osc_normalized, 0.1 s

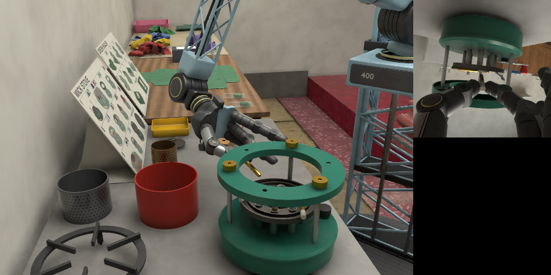R 648 -136 140, 29 90 -34, -96 27 -8, 4, tips 0 -15 175, 30 97 176, 0 13 177, -30 107 171. Base. Camera 1301 381 540, -66 -64 -39, -68 73 -3

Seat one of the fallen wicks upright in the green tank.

[-0.017, -0.050, 0.022, -0.038, 0.009, -0.002, 1.00, 0.000, 0.000, 0.000, 0.000, 0.000, 0.000, 0.000, 0.000, 0.000, 0.000, 0.000, 0.000, 0.000, 0.000, 0.000]
